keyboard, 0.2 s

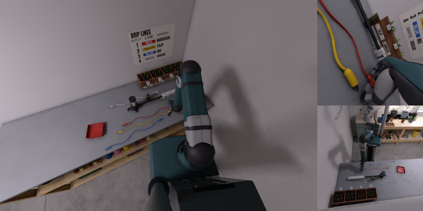R 137 884 536, 31 93 19, -48 -2 88, 15, tips 17 26 106, 17 68 107, 6 43 75. Base. Camera 1742, 0 85 52, 100 0 0

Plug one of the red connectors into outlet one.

> x7 thumb 0 5 0 index 0 -5 -1
